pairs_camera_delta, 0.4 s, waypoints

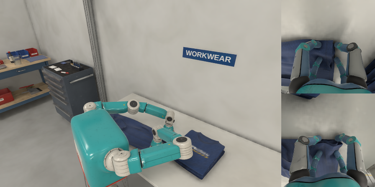R 113 434 1282, -4 84 53, -98 7 -18, 51, tips 0 -32 123, 32 0 123, 0 32 123, -32 0 123. L 219 354 1421, -2 85 53, 98 -8 17, 51, tips 0 31 123, 32 0 123, 0 -33 123, -33 0 123. Base. Camera 1014, -4 -88 -48

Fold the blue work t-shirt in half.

R: position x=-3 y=-1 z=+2 grip=-16 thumb thumb_x=+0 thumb_y=+8 thumb_z=+0 index index_x=-5 index_y=+0 index_z=+0 middle middle_x=+0 middle_y=-9 middle_z=+0 ring ring_x=+8 ring_y=+0 ring_z=+0 | L: position x=-3 y=+0 z=+3 rotation rx=+0.2 ry=+0.1 rz=+0.0 grip=-14 thumb thumb_x=+0 thumb_y=-8 thumb_z=+0 index index_x=-7 index_y=+0 index_z=+0 middle middle_x=+0 middle_y=+7 middle_z=+0 ring ring_x=+6 ring_y=+0 ring_z=+0 | base forward=+0 left=+0 turn_left=+0.0
